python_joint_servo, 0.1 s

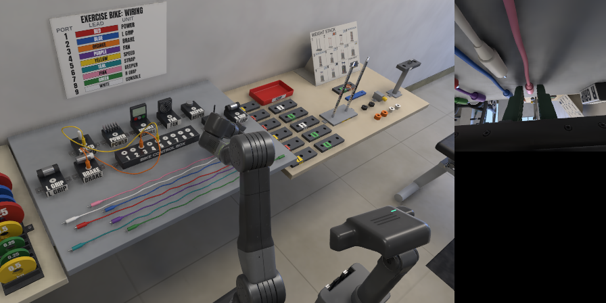R joints 15 36 82 -57 61 -76, 566 -348 16, 0 -76 -64, 100 -1 0, 19. Torso joints 220. Base. Camera -215 483 974, 54 -50 -68, -60 -79 12
arm.servo_j([0.270, 0.633, 1.427, -0.999, 1.070, -1.325])
arm.gripper.move(0.019)
torso.move(0.220)
base.move(0.000, 0.000, 0.000)

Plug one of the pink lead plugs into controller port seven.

arm.gripper.move(0.000)
